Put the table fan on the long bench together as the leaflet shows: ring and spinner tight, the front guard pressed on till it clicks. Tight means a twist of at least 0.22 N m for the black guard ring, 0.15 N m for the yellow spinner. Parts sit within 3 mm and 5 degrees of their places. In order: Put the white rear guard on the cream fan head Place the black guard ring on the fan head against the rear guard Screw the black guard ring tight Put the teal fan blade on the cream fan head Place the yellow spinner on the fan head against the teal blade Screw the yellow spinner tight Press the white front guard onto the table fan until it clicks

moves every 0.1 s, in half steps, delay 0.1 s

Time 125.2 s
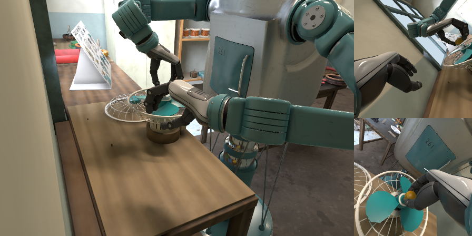C527 R493562428501600502588498548022t515527624i521564626m504565625e464513482 L493556366441572537561570462028t515475625i521432625m504431625e605542343

R498500498500402502500
R498500498500404502500e535478450
R500500498500404500500e531478459
R500500498500410502500e525466473
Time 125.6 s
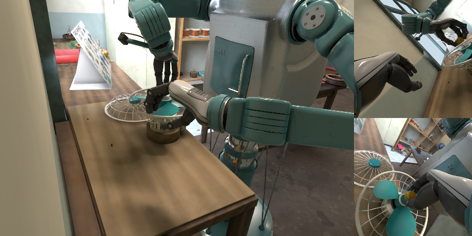C527 R492562427499600502536499593022t515527624i521564626m504565625e471508469 L493557366441572537561570462028t515475625i521432625m504431625e605542343

R500502500500444502500
R500504500500478500500
R500508500
R500508500
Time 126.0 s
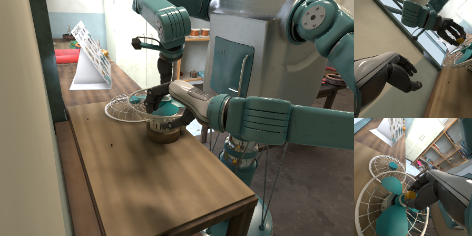C527 R492563427498600502501498600022t515527624i521564626m504565625e475504466 L493556366441572537561570462028t515475625i521432625m504431625e605542343

R500506500
R500504500
hold
hold
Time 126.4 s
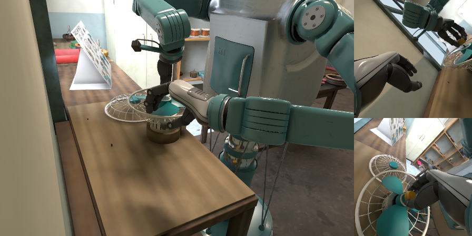C527 R492564427498600502502498600022t515527624i521564626m504565625e475504465 L493556366441572537561570462028t515475625i521432625m504431625e605542343

R500500500
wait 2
R500502500
R500506500498500500500
R502510500
R502512502
R500512500
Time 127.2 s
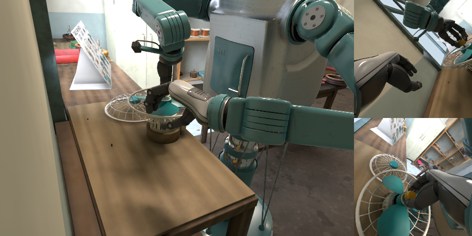C527 R492565427498600501502499600022t515527624i521564626m504565625e474505466 L493556366441572537561570462028t515475625i521432625m504431625e605542343

R500512500e498512502
R500508500e498518500
R500506500e498518502
Re498510502
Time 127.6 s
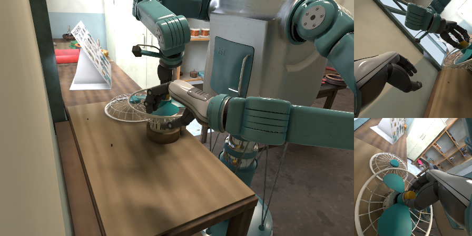C527 R492567427498600501502499600022t515527624i521564626m504565625e474508466 L493556366441572537561570462028t515475625i521432625m504431625e605542343

Rt503513497i499489497
hold
hold
R500502500498544500500
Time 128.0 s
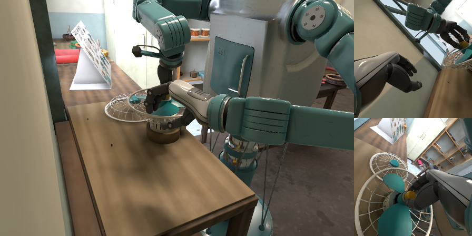C527 R492567427498600501502499600022t516527624i521564626m504565625e474509466 L493556366441572537561570462028t515475625i521432625m504431625e605542343

R500504500498588498500
R500504502497606496500e469504539
R500502500498608498500e463488552
R500502500498610498500
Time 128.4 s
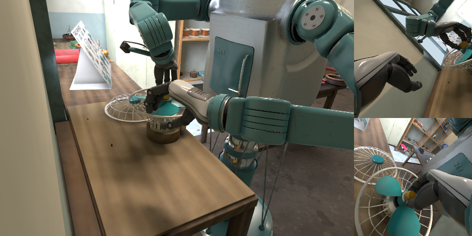C527 R493567427499600500548500588022t516527624i521564626m504565625e470511471 L493556366441572537561570462028t515475625i521432625m504431625e605542343

R500504500497610496500
R500504500499610496500
R500504500500610498500e463504591
R500504498500610500500
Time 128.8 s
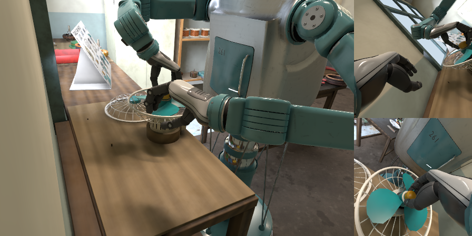C527 R493567427500600500596500528022t516527624i521564626m504565625e462512486 L493556366441572537561570462028t515475625i521432625m504431625e605542343

R500504498500610500500e475484590
R500504498500610500500
R500504498498606498500t500513496
R498504500498592498500e497450549
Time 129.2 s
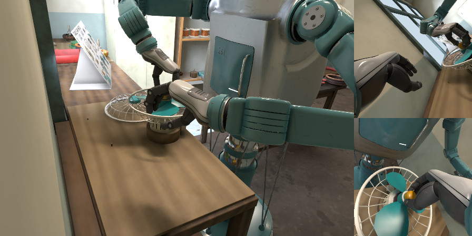C527 R493568427499600501587501451022t516526624i521564626m504564625e457508504 L493556366441572537561570462028t515475625i521432625m504431625e605542343

R498504500498576500500
R498504498500568500500
R498502500500566500500e508452500
R498504500500564500500
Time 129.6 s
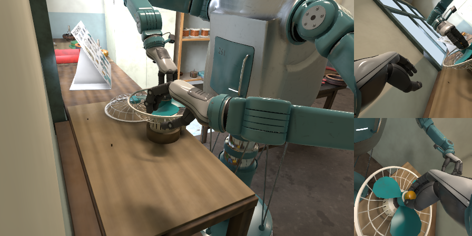C527 R494568427499600500545501411022t516526624i521563626m504564625e457497511 L493556366441572537561570462028t515475625i521432625m504431625e605542343

R498504500500562500500
R498504500500568500500
R498504500500584500500e500532467
R498504498500600500500
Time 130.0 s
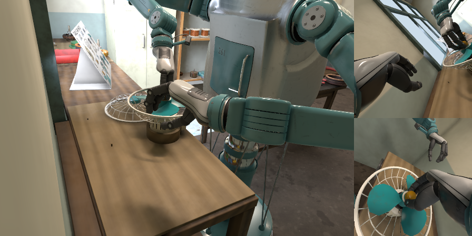C527 R494568427500600501501501400022t515526624i521563626m504565625e457497510 L493556366441572537561570462028t515475625i521432625m504431625e605542343

R498502498500608500500e512526416
R496502499500610500500
R496502501500610502500e532520394
R498502500500610502500e539518397
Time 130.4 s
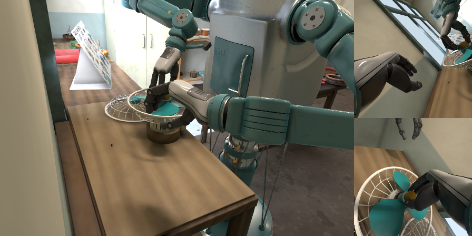C527 R493568426501600500433501426022t515526624i521563626m504564625e459502496 L493556366441572537561570462028t515475625i521432625m504431625e605542342

R498502500500610502500e548490401
R498502500502608502500t503514497m500497500e552468412
R498502500502608502500
R498502502500594502500e530540454
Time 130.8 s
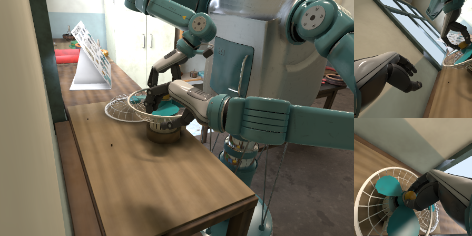C527 R493568426501600500400501496022t515526624i521563626m504564625e468501476 L493556366441572537561570462028t515475625i521432625m504431625e605542343

R500502502500556500500
hold
hold
hold
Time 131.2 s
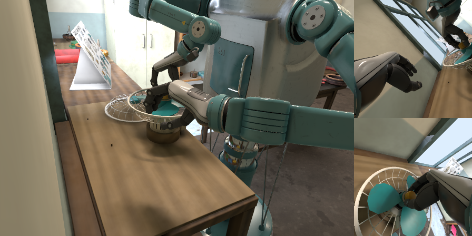C527 R492568426500600500408500540022t515526624i521563626m504564625e471506470 L493556366441572537561570462028t515475625i521432625m504431625e605542343

R500500500500494500500t501509498i499493498m500498499
R500498500500488500500t500502500i500498500m500499500
R500498500500482500500t500499500i500501500m500501500
R502498498500472500500t500499500i500501500m500502500
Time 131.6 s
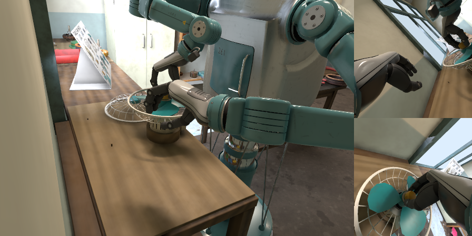C527 R492567426500600500407500536023t516525624i521564626m504564625e471505470 L493556366441572537561570462028t515475625i521432625m504431625e605542343

R502500498500438498500t500498500i500502500m500503500e487454525
R502500500500406498500t500498500i500502500m500503500
R502498502500390500500t499494500i500508499m500507500
R502500502500388500500t499494500i500509499m500508500
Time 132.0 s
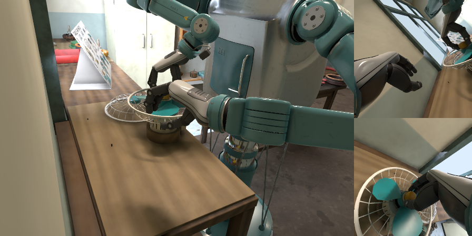C527 R493567426500600500400500494028t516523624i521566626m504567626e468498475 L493556366441572537561570462028t515475625i521432625m504431625e605542343

R500500500500388500500t499497500
R500500502500386498500t500499500e466486606
R500500502500386498500
R500498502500390498500e483482593
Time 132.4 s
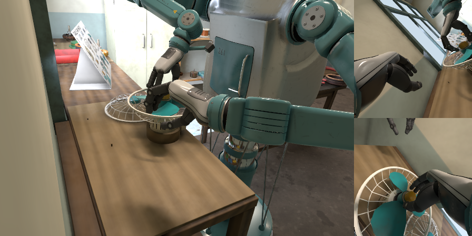C527 R493568426500600501436500423041t515519624i521575625m504575626e460495494 L493556366441572537561570462028t515475625i521432625m504431625e605542343

R500500502500402498500e494470566
R500500500500416498500m501499500
R500498500500424498500
R498500500500438498500
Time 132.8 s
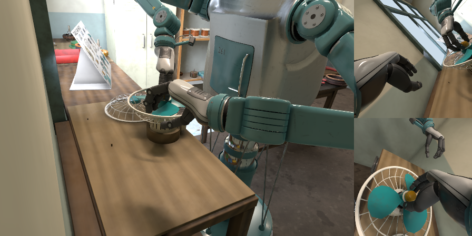C527 R494567427499600501504501400041t515519624i521575625m504575626e459488508 L493556366441572537561570462028t515475625i521432625m504431625e605541343

R493498497498450498500e506486497
R497498496498454500500e486542511
R500500500500454500500e475578519
R500500502500448500500e478592512
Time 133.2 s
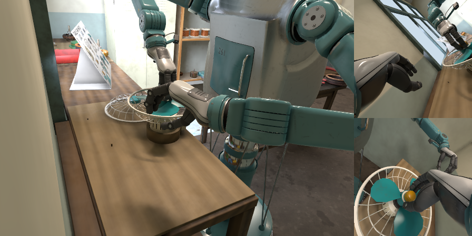C527 R493567427499600500543500409041t515519624i521575625m505574626e460486508 L493557366441572537561570462028t515475625i521432625m504431625e605542343

R500502502500428500500e485602495
R498500502500406500500
R498502502500392500500
R498500498500388500500e516534413
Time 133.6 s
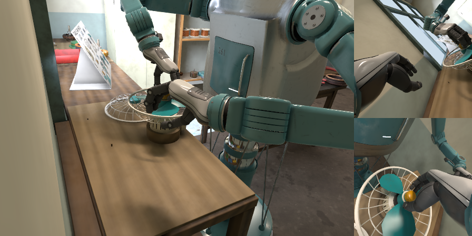C527 R493567427499600500581501442041t515519624i521575625m505574626e457505507 L493556366441572537561570462028t515475625i521432625m504431625e605542343

R500500498500386500500
R500500500500386500500e534506400
R498500500500386502500
R496500499501386504500e547482405
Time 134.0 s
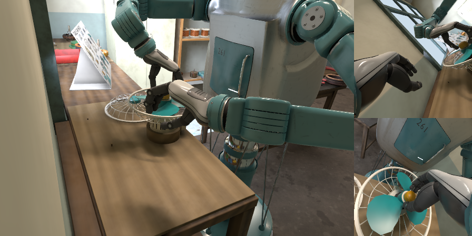C527 R493567427501600499598499519041t515519624i521575625m505574626e461511488 L493556366441572537561569462028t515475625i521432625m504431625e605542342

R497502496501386504500
R497500496501386504500
R498502498499386504500
R496500499499390504500e531484459
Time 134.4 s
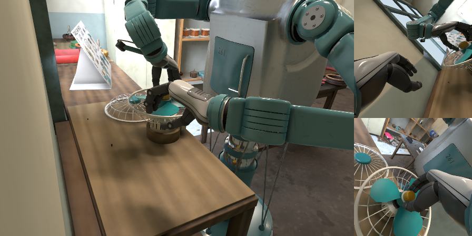C527 R493567427502600500552499585041t515519624i521575625m505574626e470510471 L493556366441572537561570462028t515475625i521432625m504431625e605542343

R498500498499426504500
hold
R498500498500496502500
hold
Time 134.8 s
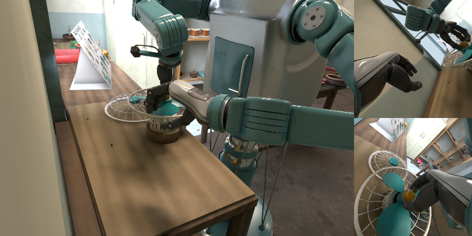C527 R493567427501600500502500600041t515519624i521575625m505574626e473508466 L493556366441572537561570462028t515475625i521432625m504431625e605542343

hold
Rt500503500i500498500m500497500
Rt500505500i500495500m500494500
Rt500505500
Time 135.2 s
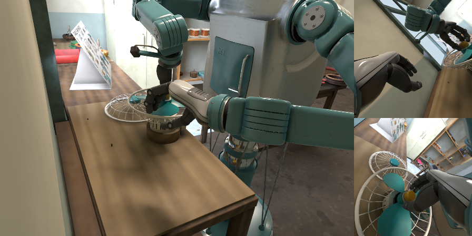C527 R492567427500600500502500600040t515519624i521575625m505574626e474508466 L493556366441572537561570462028t515475625i521432625m504431625e605542343

Rt500505500i500495500m500494500
Rt500504500i500495500m500494500
Rt500504500i500495500m500494500
Rt500505500i500495500m500499500
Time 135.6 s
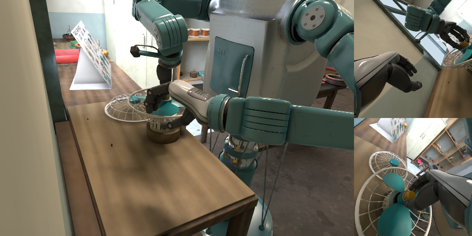C527 R492567427500600500502500600027t515525625i521568625m505567626e474507466 L493556366441572537561570462028t515475625i521432625m504431625e605542343

Rt499500500i500495500
Rt500504499i500498500m500497499
Rt500508498i499496498m500494498
R500502500500504500500t501511497i499495498
R500502500500538500500i499494498m500494498
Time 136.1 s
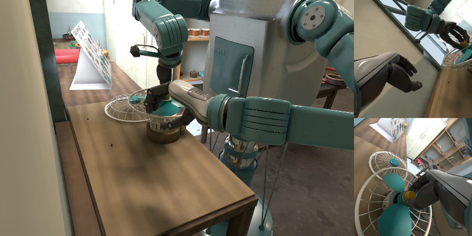C527 R492567427500600500502500600024t515526625i521565625m504565626e474507466 L493556366441572537561570462028t515475625i521432625m504431625e605542343

R500500502500580500500e480510524
R500500502500602500500t500510498i500493499m500494498
R502500502500606500500i500494499
R502500502500608500500t501511497i500493498m500494498e459510563
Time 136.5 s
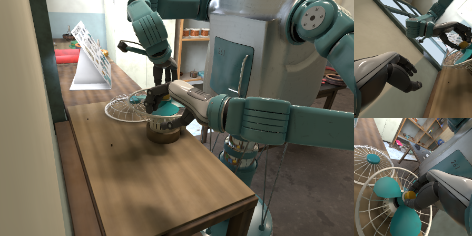C527 R492567427500600500556500583023t515527624i521565625m504565626e470509471 L493556366441572537561570462028t515475625i521432625m504431625e605542343

R502500500500608500500t501513497
R502500500500608500500t501512497e459500583
R502500500498608500500t501513497m500494498
R502500500500608500500t501514497i499492498m500493498e467492594
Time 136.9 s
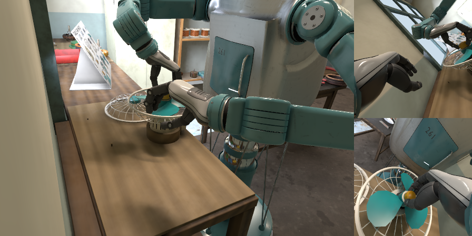C527 R493567427499600500598501519023t515527624i521565625m504565626e462511485 L493556366441572537561570462028t515475625i521432625m504431625e605542343

R502502500500606498500
R500502498498606498500t501514496e482472585
R500502498498606500500m501494498
R500500498500592500500e499440545
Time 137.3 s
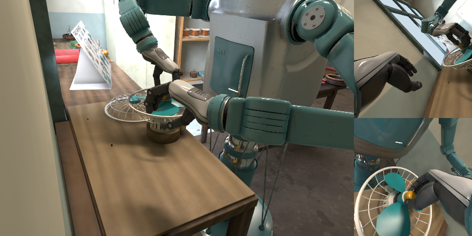C527 R493567427499600500583501444022t516527624i521565625m504564626e457508504 L493556366441572537561570462028t515475625i521432625m504431625e605542343

R500500498500574500500e506434519
R498502498500564500500e511430504
R500502500500560500500e509452502
R500502500500560500500e500496508
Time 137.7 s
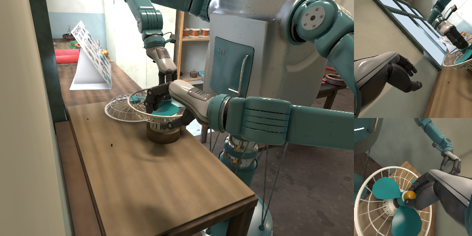C527 R493567427499600500542501409022t516527624i521565625m504564626e458494510 L493556366441572537561570462028t515475625i521432625m504431625e605542343

R500502500500562498500e493540507
R500502498500564500500
R498502498500580500500
R498500498500598500500
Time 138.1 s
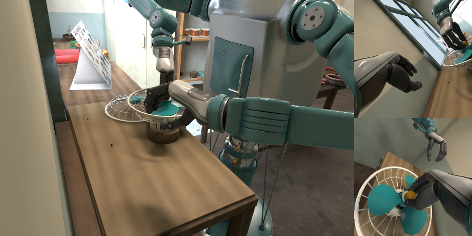C527 R494567427500600501498501400022t515527624i521565625m504564626e457498511 L493556366441572537561570462028t515475625i521432625m504431625e605542343

R498500498500608500500
R498502498500608502500e518522403
R498500498500608502500
R498500498500610502500e535516395
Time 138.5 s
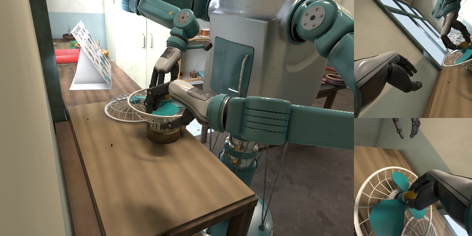C527 R493567426500600500430500429022t516527624i521565625m504564626e458504497 L493556366441572537561570462028t515475625i521432625m504431625e605542343

R498502498502610500500e544486400
R498500500502608500500e554446408
R498500500502608502500e550468423
R498500500502604502500e532532447
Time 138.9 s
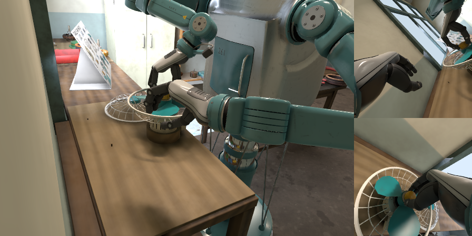C527 R493567426500600500400500499022t515527624i521564625m504564626e467501477 L493556366441572537561570462028t515475625i521432625m504431625e605542343

R498500500502570500500
hold
R500500500500506500500
Rt501512497i500494498m500495498
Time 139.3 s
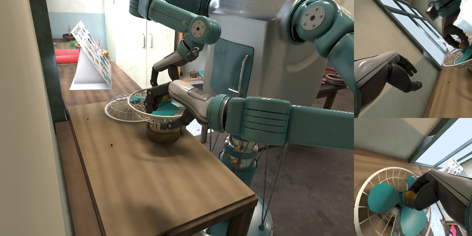C527 R492567426500600500408500539022t515527624i521564625m504564626e471506470 L493556366441572537561570462028t515475625i521432625m504431625e605542342

R500500500t500510498i500495499
R500500500500498500500t500508499i500496499m500496499
R500500500500494500500t500503500i500499500m500499500
R500500500500490500500t501500500i499500500m500501500
R500500500500484500500t500499500i500501500m500501500
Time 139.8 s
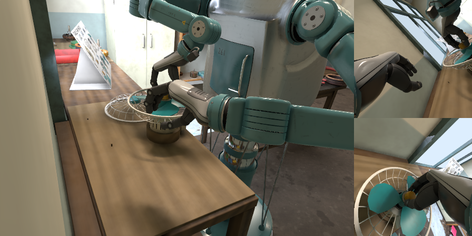C527 R492567426500600500407500538024t515526625i522564625m504565626e471506470 L493556366441572537561570462028t515475625i521432625m504431625e605542343

R502500500500474500500t500499500i500502500m500502500
R502500500500442500500t499498500i500502500m500503500e488460523
R502502500500410500500t500495500i500506500m501506500e476448543
R502500502500392500500t500493499i500508499m500509499
